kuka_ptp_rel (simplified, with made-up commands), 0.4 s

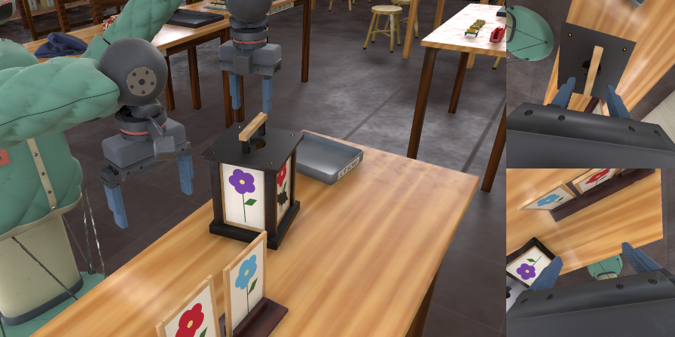R joints 112 23 -90 94 -69 97 -108, 738 47 259, 0 0 -100, 0 -100 0, 110. L joints -17 136 28 111 133 -79 148, 648 345 302, 0 0 -100, 92 39 0, 55. Torso joints 456. Camera 1254 -232 657, -62 59 -52, 70 71 -2

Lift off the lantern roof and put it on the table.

L: PTP_REL {A1 -1.41, A2 -1.21, A3 -2.15, A4 3.11, A5 -2.76, A6 4.01, A7 1.06}
L: GRIP(40.4)
